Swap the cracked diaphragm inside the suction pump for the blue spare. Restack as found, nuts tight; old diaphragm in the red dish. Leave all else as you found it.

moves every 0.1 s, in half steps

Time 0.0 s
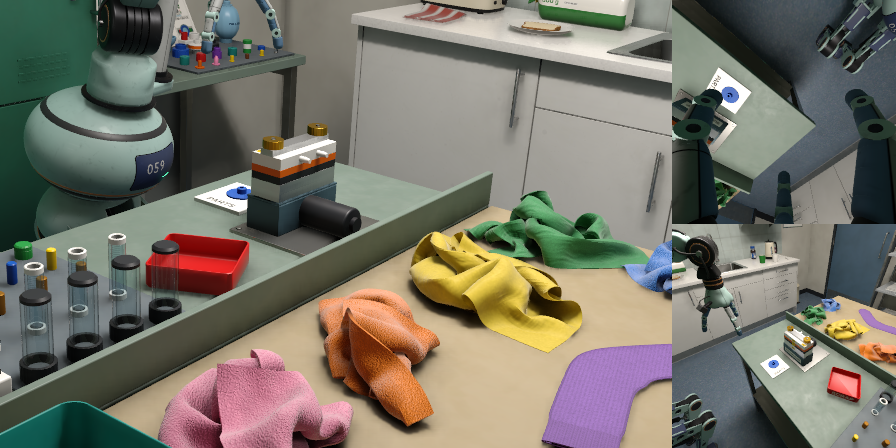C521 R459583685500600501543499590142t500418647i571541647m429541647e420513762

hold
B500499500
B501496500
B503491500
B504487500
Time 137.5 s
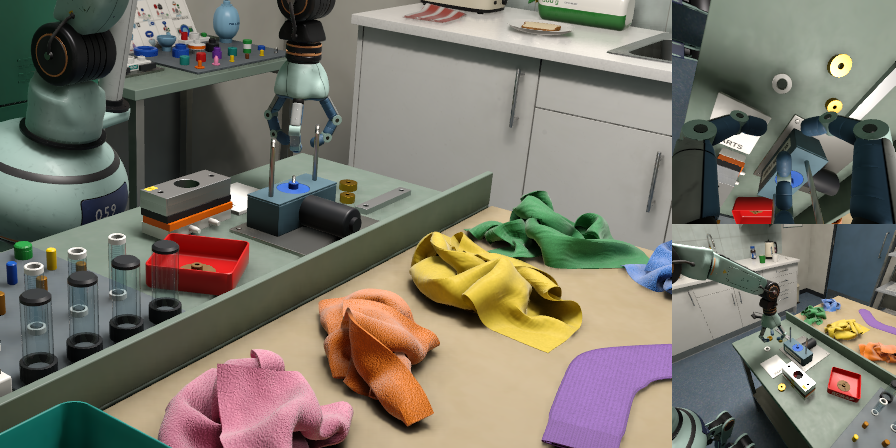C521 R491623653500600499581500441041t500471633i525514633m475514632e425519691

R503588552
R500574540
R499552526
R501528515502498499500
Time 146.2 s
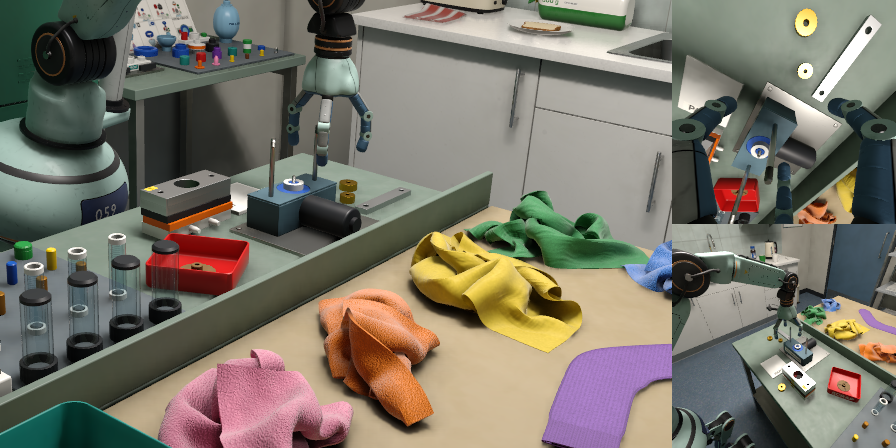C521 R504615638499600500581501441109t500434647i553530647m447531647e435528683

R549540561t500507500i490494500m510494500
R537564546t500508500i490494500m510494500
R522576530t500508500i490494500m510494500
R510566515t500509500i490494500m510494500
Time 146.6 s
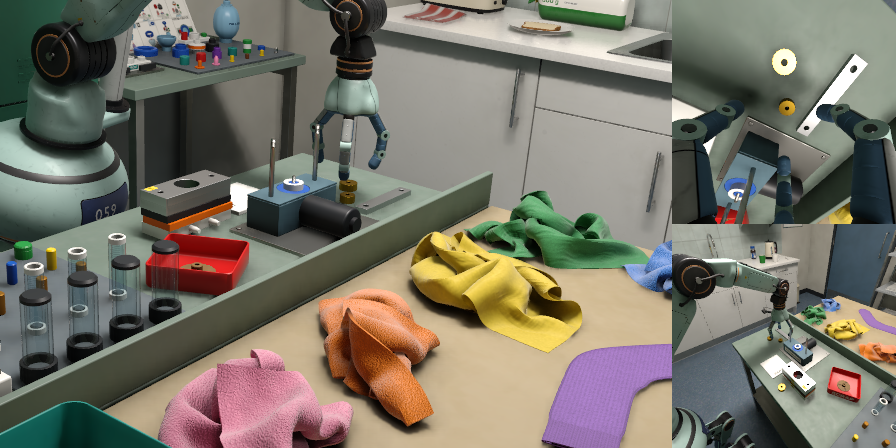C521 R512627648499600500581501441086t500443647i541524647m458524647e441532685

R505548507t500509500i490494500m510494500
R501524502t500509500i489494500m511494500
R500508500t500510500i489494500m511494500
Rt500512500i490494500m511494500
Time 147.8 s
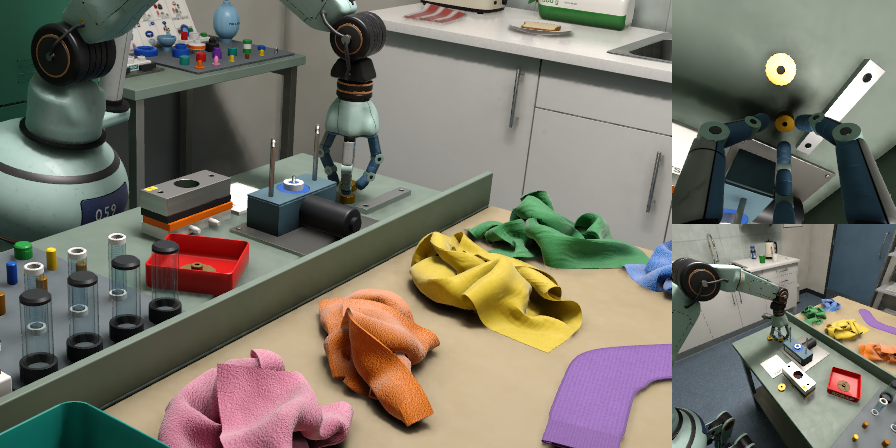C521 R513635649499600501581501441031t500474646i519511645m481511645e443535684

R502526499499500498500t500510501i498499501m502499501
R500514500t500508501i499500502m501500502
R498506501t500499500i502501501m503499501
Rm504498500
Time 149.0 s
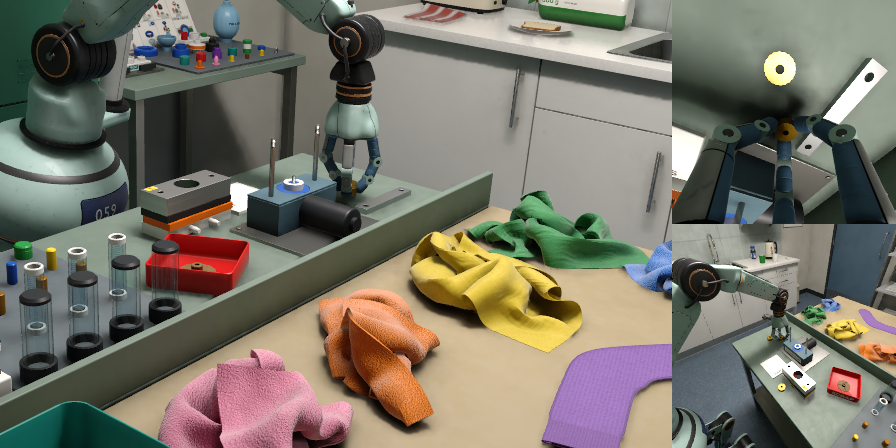C521 R513636649500600500581500441021t500483647i517511647m485509646e443534684

R495410493
R491402488t500508496i490493495m509495495
R487402482t500509496i489493494m510495495
R480406475t500510496i488492494m511495495
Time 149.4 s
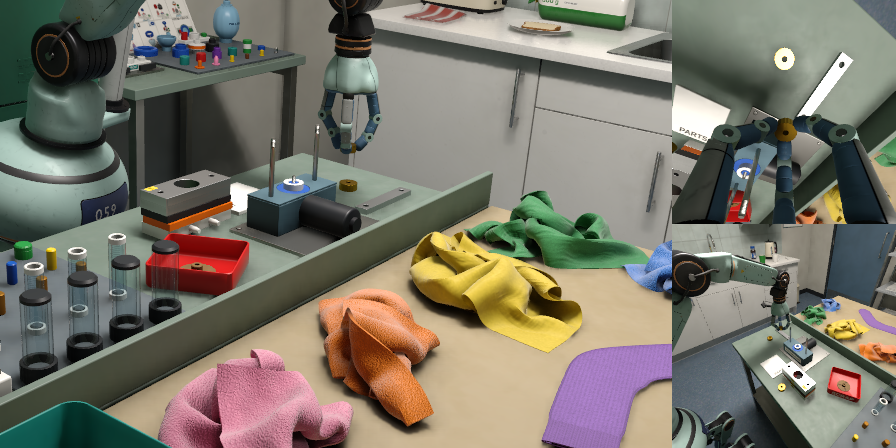C521 R512616647501600500581500442021t500483646i517510647m485509646e437528686

R475412467499500503500
R466424455i488493494m510494495
R458438445
R450464436
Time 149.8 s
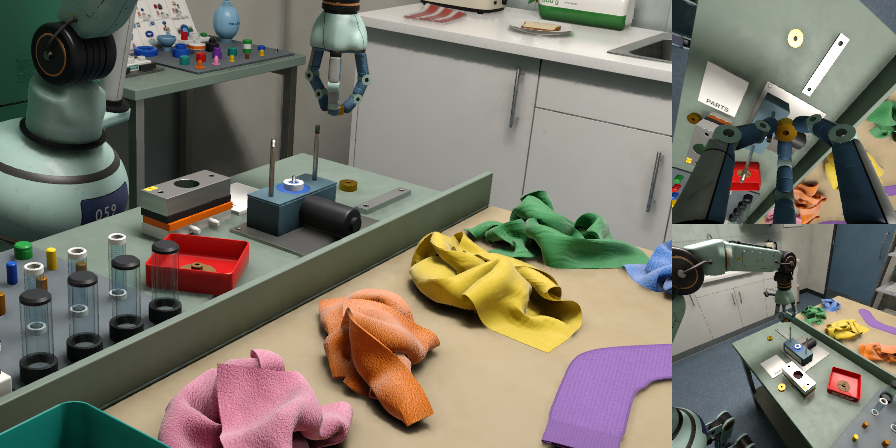C521 R505598638500600500581500442020t500484647i517511646m485510646e432525684

R445492429
R449530434
R458560445
R470578460t500508496i489494495m508495496
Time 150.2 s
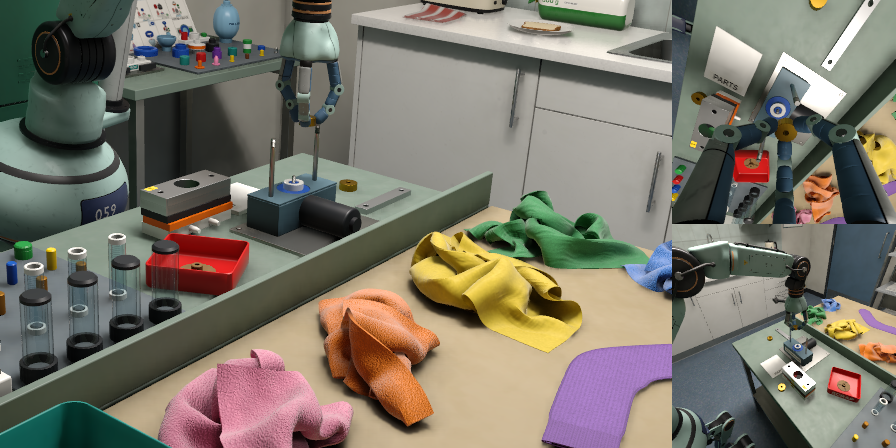C521 R494599624500600500581500442020t500484647i517511646m485509646e429525679

R481582473t500509496m509495496
R491572486i488493494m510494495
R496550495
R498524501
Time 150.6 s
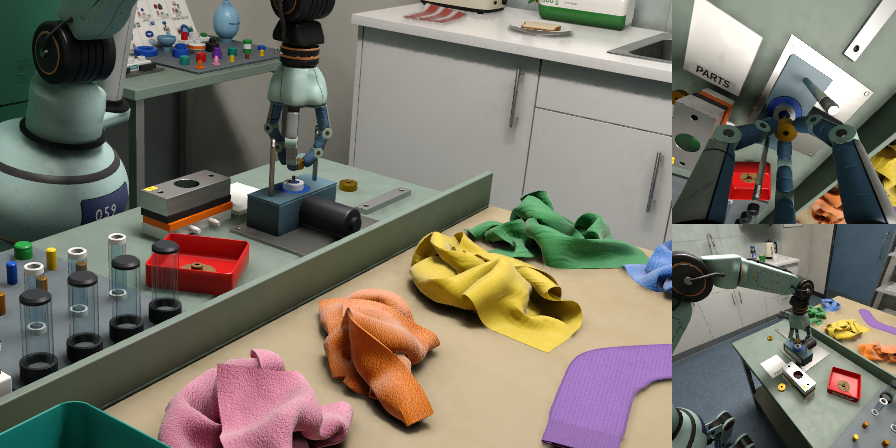C521 R491616619500600500581500442020t500484646i517511646m485510646e430528676

Rt500508496i490493495m509496496
R500500500t500507497i492494496m507497497
hold
Ri491495496
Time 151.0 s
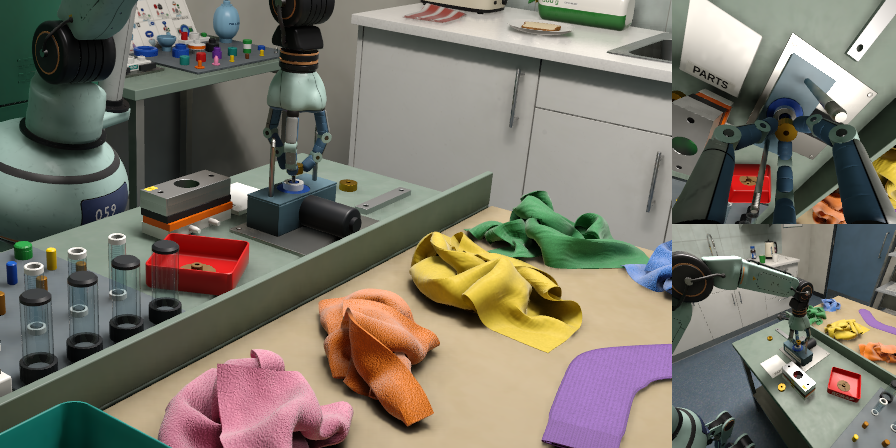C521 R490618619500600500581500441021t500484646i517511647m485510646e430528676

R501500502
R500502504
R499506503
R500508500
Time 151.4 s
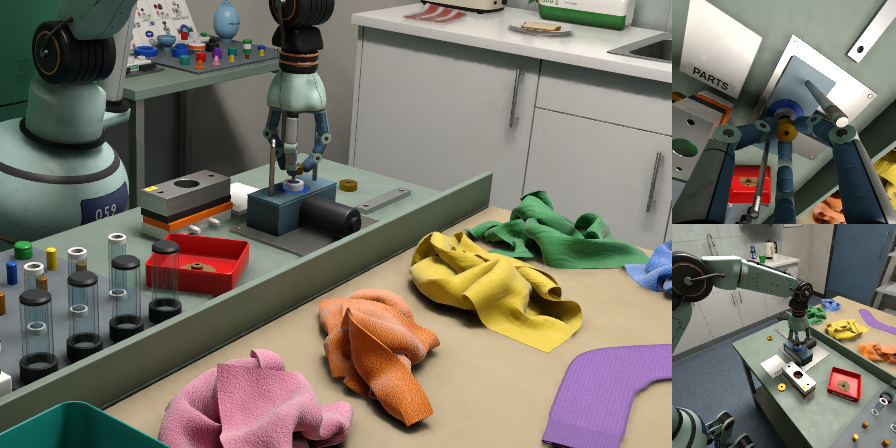C521 R490618619500600500581500441021t500484646i517511647m485510646e430528676

R500508500
R500508500
R500510500
R500510500
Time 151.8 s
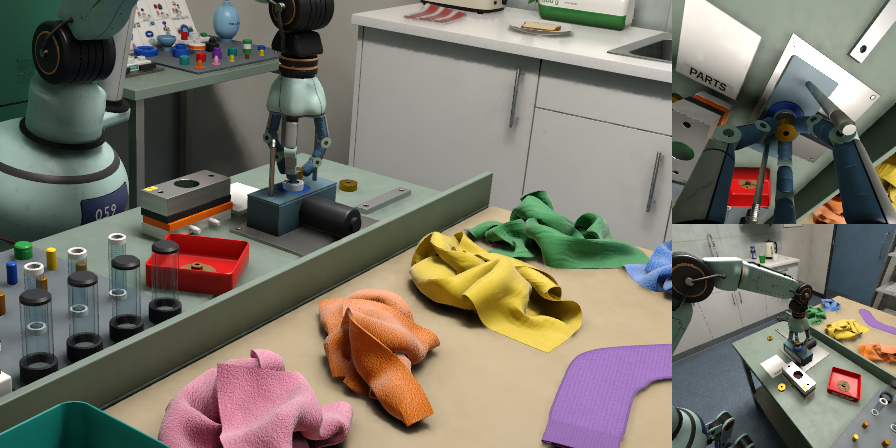C521 R490620619500600500581500441021t500484646i517511647m485510646e431529676

Rt499508496i489494495m508496496
hold
Rt499509496i488494495m509495496
Rt499510495i487493494m510495495
Rt500507497i490495496m508496497
Rt500502499i497498499m503499499
Rt500499500i501501500m499501500
Rt500497500i503502500m497502500
R504500499t500495500i504503500m496503500
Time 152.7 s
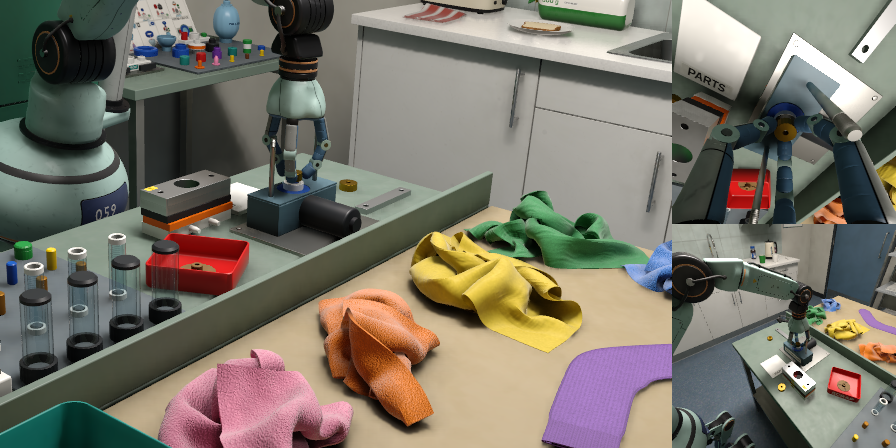C521 R490621619500600500581500441024t500482647i518512647m483511646e431529676

R526498495t500487500i510506500m490506500
R547496493t500486499i507503500m492504500
R545498496t500489499
R532500499t500498498
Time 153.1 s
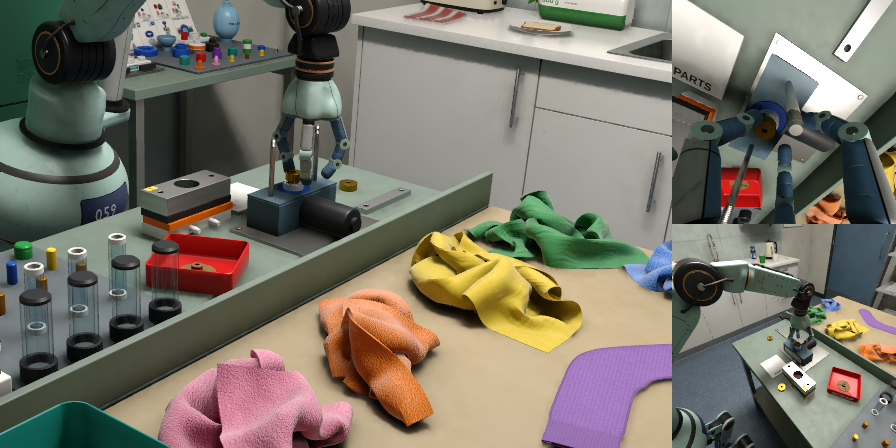C521 R497620619499600500581501441049t500462647i526516647m475515646e435533674

R521500494t500503499
R515500488t500505499
R508500482t500507499
R502500476t500509499
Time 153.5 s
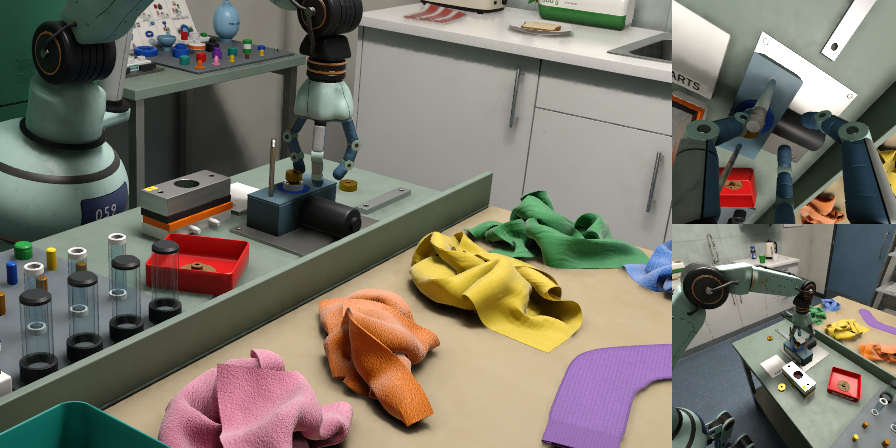C521 R501620618500600500581500441050t500462647i526516647m475515646e437536672

R491502471t500509499
R483502466t500511498
R474502461t500513498
R467502459t500514498
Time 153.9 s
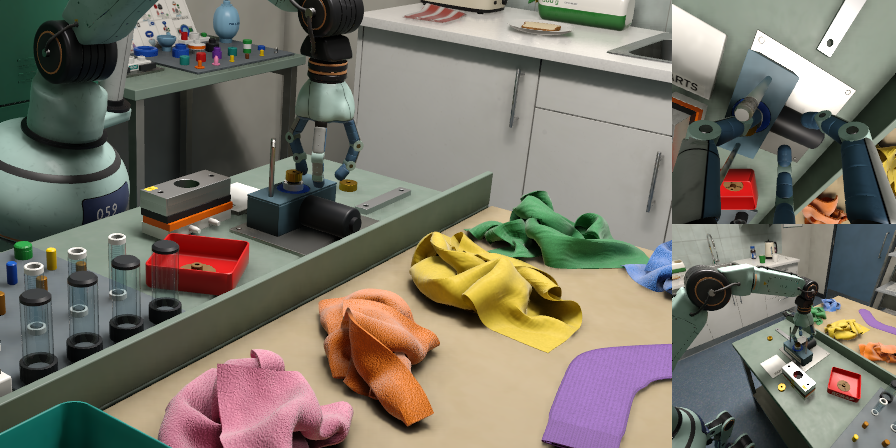C521 R501620616500600502579501438049t500463647i526516647m475515646e437537670

R459502460t500515497
R455504459t500515497
R454504462t500514497
R494500489502500499500t500511497m499500500 B500500500
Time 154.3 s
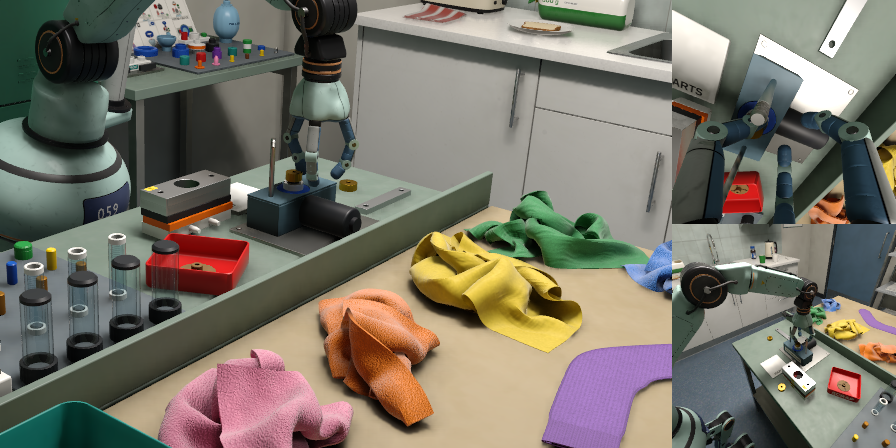C521 R500620618501600503577501436043t500471647i526516647m475515646e436535671

R497500486
Rt500504498
R493500498t500497500
Rt500493502
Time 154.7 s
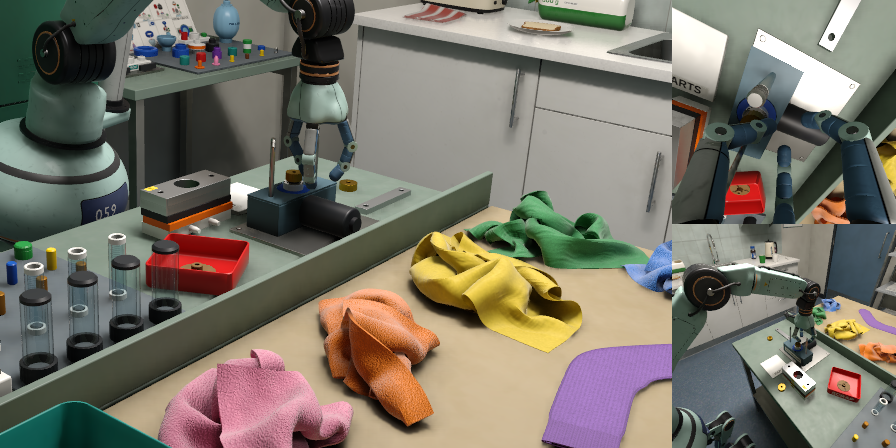C521 R499620616502600504576501435037t500482643i526516647m474515646e436536670

Rt500490503
R502496499496492501500t500488504
R509494496493484505500t500486504
R505486496493484505500t500485504
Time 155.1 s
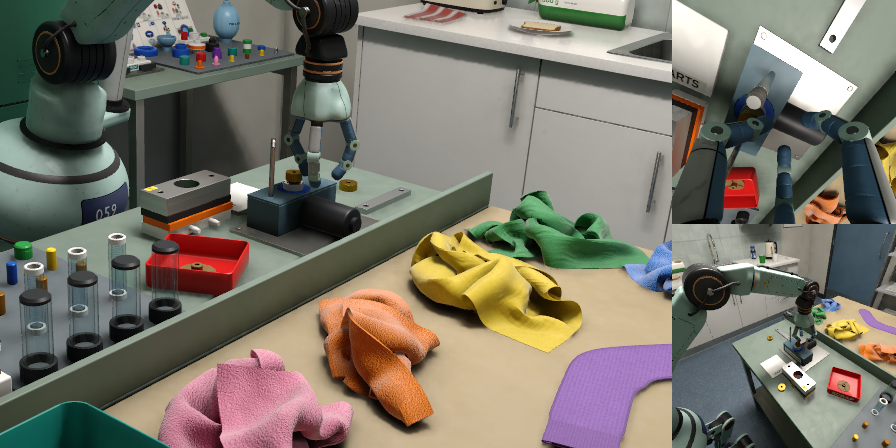C521 R501619615500600501580500440041t500475645i526516647m474515646e437536671

R495482498t500488503
R479484506t500490502
R463490516t500498500
R457496521t500504499
